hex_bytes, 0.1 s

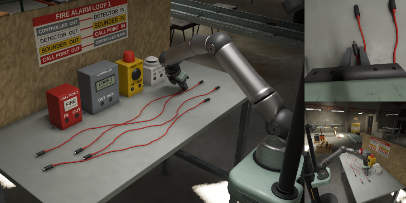R 166 840 1750, 42 82 38, 67 0 -74, 21. Camera 857, 0 47 88, 100 0 0

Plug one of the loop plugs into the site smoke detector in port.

800800800800800800FFF
